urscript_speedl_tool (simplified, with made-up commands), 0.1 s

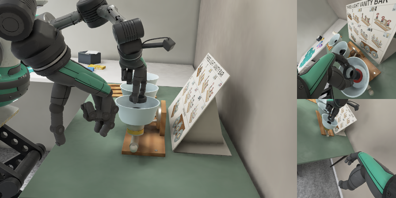R -100 225 506, 1 100 -1, 75 0 66, 62, tips 14 8 124, 23 85 125, 6 85 126, -10 40 66, -22 39 60. L -16 277 905, -1 100 0, -14 0 -99, 42, tips 15 -16 125, 25 -74 126, 6 -73 125, -10 -42 56, -22 -42 51. Base. Camera 457, 2 30 95, 100 -6 0

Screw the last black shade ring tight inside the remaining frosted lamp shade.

right: speedl(in_tool([0.000, 0.000, 0.000, 0.00, 0.00, 0.00]), a=5)
right: rq_move(91)
right: set_thumb([0.000, 0.000, 0.000])
right: set_index([0.000, 0.000, 0.000])
right: set_middle([0.000, 0.000, 0.000])
right: set_ring([0.000, 0.000, 0.000])
right: set_little([0.000, 0.000, 0.000])
left: speedl(in_tool([0.000, 0.000, 0.000, 0.00, 0.00, 0.00]), a=5)
left: rq_move(181)
left: set_thumb([0.000, 0.000, 0.000])
left: set_index([0.000, 0.000, 0.000])
left: set_middle([0.000, 0.000, 0.000])
left: set_ring([0.000, 0.000, 0.000])
left: set_little([0.000, 0.000, 0.000])
set_base([0.000, 0.000, 0.00])
